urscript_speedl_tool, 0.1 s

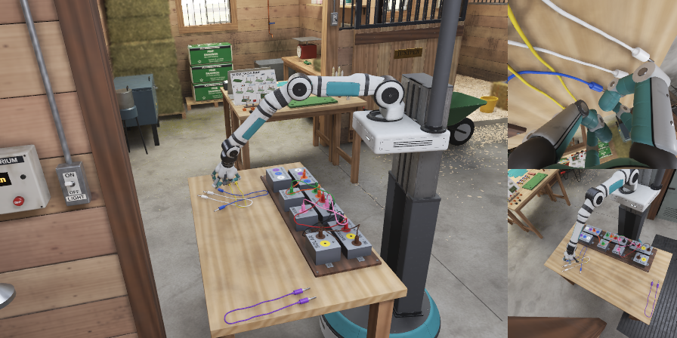R -196 856 1675, -24 91 34, -51 -41 76, 49, tips 0 28 99, 26 -8 108, 20 28 147, -20 28 147, -25 -9 108. Base. Camera 891, -2 42 91, 100 5 0

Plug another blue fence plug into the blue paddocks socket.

speedl(in_tool([-0.001, 0.030, -0.069, 0.00, 0.00, 0.00]), a=5)
rq_move(176)
set_thumb([0.000, 0.000, 0.000])
set_index([0.000, 0.000, 0.000])
set_middle([0.000, 0.000, 0.000])
set_ring([0.000, 0.000, 0.000])
set_little([0.000, 0.000, 0.000])
set_base([0.000, 0.000, 0.00])
